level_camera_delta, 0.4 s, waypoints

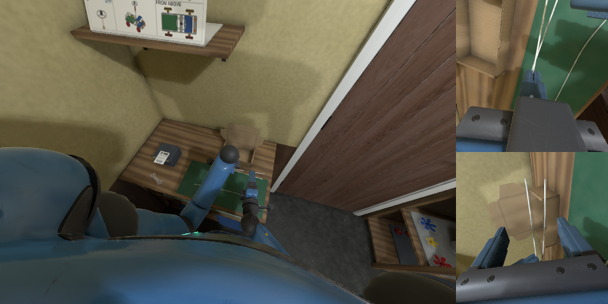R 113 696 307, 13 30 94, -3 95 -30, 78. L 12 693 369, 3 97 26, -17 26 -95, 1. Base. Head 14 56. Camera 825, 0 83 56, 100 0 0

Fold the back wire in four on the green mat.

R500500500500500500500 L500500500500500500499 B500500500
